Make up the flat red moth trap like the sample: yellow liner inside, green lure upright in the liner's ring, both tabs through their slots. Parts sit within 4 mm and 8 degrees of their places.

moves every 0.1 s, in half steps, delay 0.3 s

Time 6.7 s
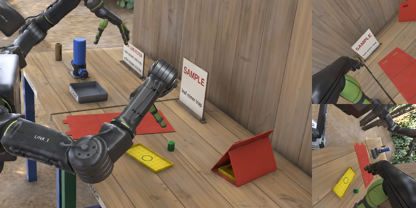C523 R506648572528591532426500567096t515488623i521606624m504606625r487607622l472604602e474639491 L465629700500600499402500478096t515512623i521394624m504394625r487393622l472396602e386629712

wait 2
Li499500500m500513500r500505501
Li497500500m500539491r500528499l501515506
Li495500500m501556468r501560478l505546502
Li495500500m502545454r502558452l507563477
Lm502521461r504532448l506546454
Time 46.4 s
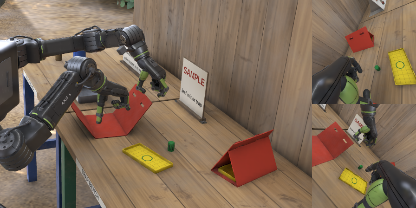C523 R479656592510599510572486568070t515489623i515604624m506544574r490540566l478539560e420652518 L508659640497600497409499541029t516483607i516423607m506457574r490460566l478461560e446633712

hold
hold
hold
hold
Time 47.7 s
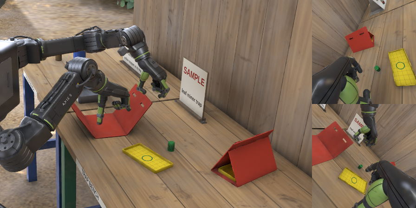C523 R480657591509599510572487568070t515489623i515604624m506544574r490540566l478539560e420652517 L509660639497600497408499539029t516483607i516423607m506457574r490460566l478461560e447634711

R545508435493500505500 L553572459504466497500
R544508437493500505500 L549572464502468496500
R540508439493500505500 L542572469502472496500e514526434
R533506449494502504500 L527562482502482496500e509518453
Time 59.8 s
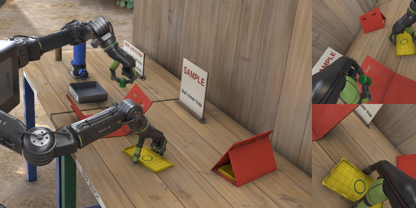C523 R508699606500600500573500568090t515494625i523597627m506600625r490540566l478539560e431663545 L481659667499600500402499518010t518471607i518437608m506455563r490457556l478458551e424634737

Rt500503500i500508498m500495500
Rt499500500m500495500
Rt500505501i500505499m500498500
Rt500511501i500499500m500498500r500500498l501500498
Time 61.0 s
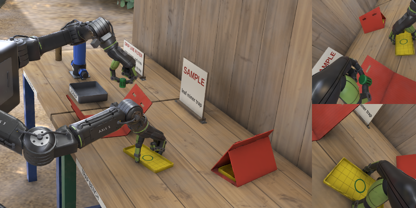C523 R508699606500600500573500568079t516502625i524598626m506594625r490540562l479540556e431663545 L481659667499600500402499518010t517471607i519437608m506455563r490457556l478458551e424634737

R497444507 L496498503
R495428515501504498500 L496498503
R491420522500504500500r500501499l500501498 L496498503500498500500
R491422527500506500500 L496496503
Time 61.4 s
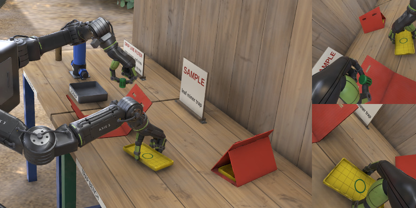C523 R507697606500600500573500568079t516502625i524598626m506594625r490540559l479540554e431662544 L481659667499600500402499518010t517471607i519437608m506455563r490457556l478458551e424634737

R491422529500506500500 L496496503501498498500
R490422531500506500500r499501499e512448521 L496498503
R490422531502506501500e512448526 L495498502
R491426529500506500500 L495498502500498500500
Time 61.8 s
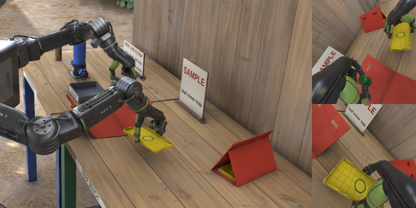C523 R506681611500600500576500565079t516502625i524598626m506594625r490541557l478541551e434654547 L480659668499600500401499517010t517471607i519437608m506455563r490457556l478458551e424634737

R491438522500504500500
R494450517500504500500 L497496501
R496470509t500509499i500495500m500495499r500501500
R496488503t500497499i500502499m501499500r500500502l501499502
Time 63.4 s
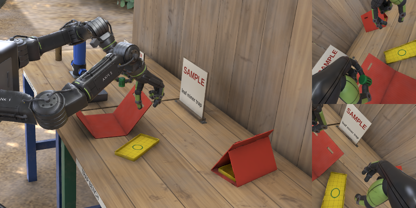C523 R504658620500600500580500560046t515518624i523587625m506571625r490540566l479539560e437639555 L480659669500600500401500516010t517471607i519437608m506455563r490457556l478458551e423634738

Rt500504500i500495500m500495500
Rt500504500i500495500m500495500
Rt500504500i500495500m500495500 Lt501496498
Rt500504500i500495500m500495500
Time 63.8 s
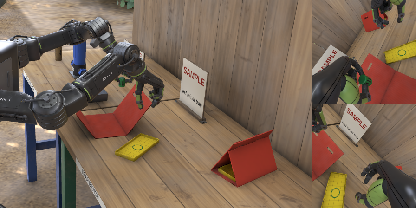C523 R504658620500600500580500560037t515521624i523581625m506566625r490540566l479539560e437639555 L480659669500600500401500516010t517471607i519437608m506455563r490457556l478458551e423634738

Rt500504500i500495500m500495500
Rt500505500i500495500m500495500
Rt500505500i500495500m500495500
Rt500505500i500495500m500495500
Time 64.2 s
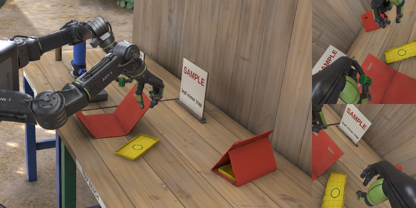C523 R504658620500600500580500560025t515527625i523574625m506559625r490540566l479539560e437639555 L480659669500600500401500516010t517471607i519437608m506455563r490457556l478458551e423634738

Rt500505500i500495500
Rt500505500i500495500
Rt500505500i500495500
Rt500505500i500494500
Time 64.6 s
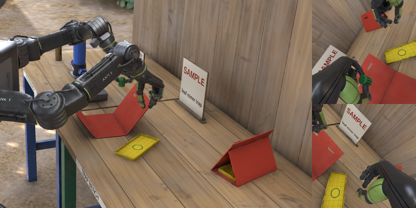C523 R504658620500600500580500560013t515532625i523568626m506552626r490540566l479539560e437639555 L480659669500600500401500516010t518471607i519437608m506455563r490457556l478458551e423634738

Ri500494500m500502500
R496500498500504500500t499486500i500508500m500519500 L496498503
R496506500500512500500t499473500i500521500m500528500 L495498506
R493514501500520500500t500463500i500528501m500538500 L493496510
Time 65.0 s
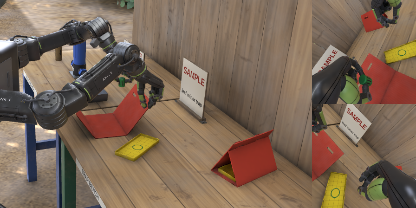C523 R504658620500600500580500560003t516538625i523562626m506551626r490540566l479539560e437639555 L480659669500600500401500516010t518471607i519437608m506455563r490457556l478458551e423634738

R493522501500528500500t500462499i500536499m500538500 L491496514
R493526501500532500500m500526499 L490498520
R493526501501534498500 L490498522
R492526503500536500500i500503499 L488498525
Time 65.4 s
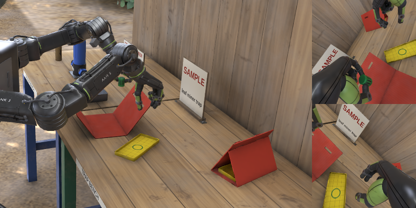C523 R504660621499600500584500554050t515515625i524579626m506579626r490540566l479539560e437641555 L479659670500600500401500516010t518471607i519437608m506455563r490457556l478458551e421635739

R492526503500536500500 L487498527
R492528503498536499500 L486498529
R489528504500534500500 L486496529
R489528504500534500500e503498517 L486496529
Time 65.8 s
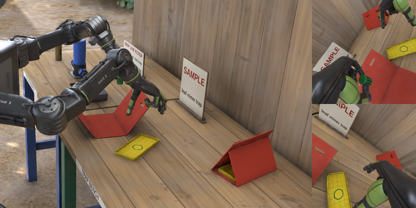C523 R503666621500600501595500531096t515489623i524604625m507605625r490540566l479539560e436644555 L478659675500600500401500516010t518471607i519437608m506455563r490457556l478458551e417635742

R492526503500536500500e502486514 L488498530
R492524503500536500500e502486519 L488498530
R492526503500534500500e501488521 L486498529
R492526503500534500500e502482523 L487498527
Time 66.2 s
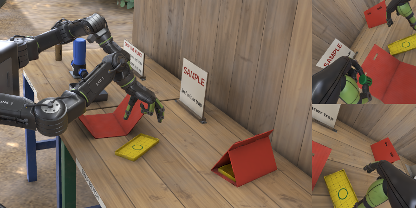C523 R501672622500600501600500508096t515489623i524604625m507605625r490540566l479539560e437646557 L475659681500600500401500516010t518471607i519437608m506455563r490457556l478458551e410636745

R492530503500536500500e502482528 L489498523
R492534503500534500500e502488532 L490498520
R492534503500532500500e500494529 L491496518
R493538501500526500500e500500527 L493496514
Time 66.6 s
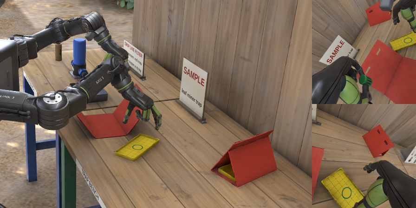C523 R500679623500600500598500478096t515489623i524605625m507605625r490540566l479539560e437642561 L473659689500600500401500516010t518471607i519437608m506455563r490457556l478458551e403636748

R496540500500518500500e498514519 L493498510
R498526499500510500500 L495496506
R498510499
hold
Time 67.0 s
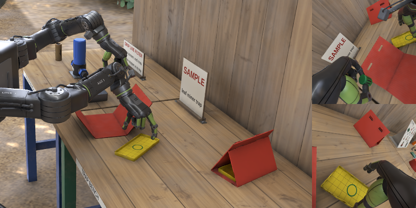C523 R498687624500600500590500456096t515489623i524605625m507605625r490540566l479539560e437641567 L471659693500600500401500516010t518471607i519437608m506455563r490457556l478458551e399638749

hold
R496514498t500502501i500498501m500497500
R495532496501500498500
R495538496
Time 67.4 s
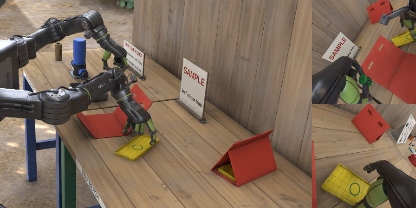C523 R498691624500600500588500452096t515489623i524605625m507605625r490540566l479539560e437643568 L471659694500600500401500516010t518471607i519437608m506455563r490457556l478458551e397637750

R496534498
R498520499
hold
hold
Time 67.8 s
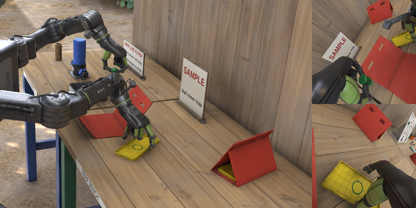C523 R498697624500600500588500452096t515491624i524603625m506602625r490540566l479539560e437646568 L471659694500600500401500516010t518471607i519437608m506455563r490457556l478458551e398637750

hold
Rt500505500i500497500m500495500
hold
Ri500497499m500495500
Ri500496499m500495500
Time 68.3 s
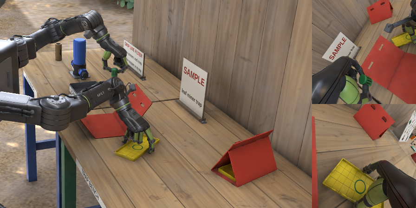C523 R498700624500600500588500452096t515491624i524602625m506602625r490540566l479539560e437648568 L471659694500600500401500516010t518471607i519437608m506455563r490457556l478458551e398637750

Ri500495500m500495500
Rt500496499i500494500m500495500
Rt500494499i500493500m500495500
Ri500494500m500495500
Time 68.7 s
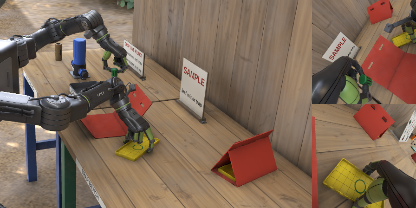C523 R498700624500600500588500452083t515497626i523596625m506595625r490540566l479539560e437648568 L471659694500600500401500516010t518471607i519437608m506455563r490457556l478458551e398637750

Ri500494500m500495500
Ri500494500m500495500
Ri500494500m500495500
Ri500500501m500495500
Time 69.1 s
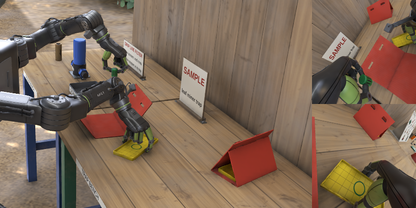C523 R498700624500600500588500452082t515491624i523589625m506589625r490540566l479539560e437648568 L471659694500600500401500516010t518471607i519437608m506455563r490457556l478458551e398637750

Rt500506502i500499501m500499500
Rt500511503i500497500m500499500r500500498l500500498
Rt500515503i500493499m500496499r500500497
Rl501500497
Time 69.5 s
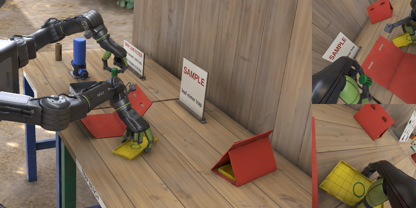C523 R498700624500600500588500452081t515489624i524585625m506585625r490540566l479539560e437648568 L471659694500600500401500516010t518471607i519437608m506455563r490457556l478458551e398637750

Rm500494499r500500497
Rr500500497l501501498
Rl501500498
Rr500500497l500500498
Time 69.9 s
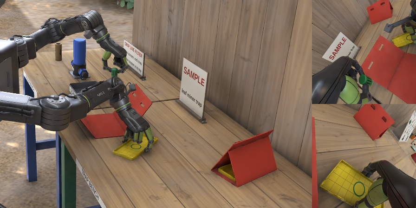C523 R498700624500600500588500452078t515492624i524585625m506586625r490540564l479539558e437648568 L471659694500600500401500516010t518471607i519437608m506455563r490457556l478458551e398637750

hold
R500488496r500501497l500500498 L500498496
R502468487 L500498491
R504448482500496500500r500501498l500501498 L502498487
R504432478500488500500 L501496485
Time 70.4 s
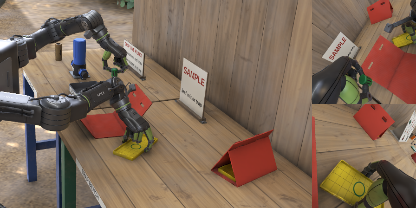C523 R498700624500600500588500452078t515492624i524585625m507586625r490540560l479540554e437648568 L471659694500600500401500516010t518471607i519437608m506455563r490457556l478458551e398637750

R505422480500480500500e501456470 L502496483
R503418484500474500500t501512502i499493500r500501499l500501499e500452471 L503498479500498500500
R503418493501472498500e497448474 L504498478e521500493
R501426503501470498500e496444485 L505498476
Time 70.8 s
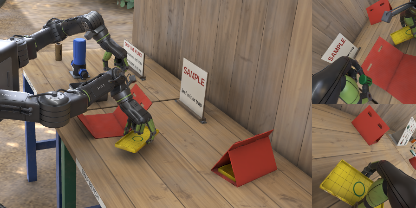C523 R499690621500600500590500456078t515492624i524585625m507586625r490541557l478541552e437643564 L472659692500600500401500516010t518471607i519437608m506455563r490457556l478458551e400637749

R499436511500470500500r500501499e494456490 L505496476
R498440519500468500500e497470501 L506496478
R498446523500470500500e497470507 L505498480
R497452530500470500500e493462510 L502498481500498500500
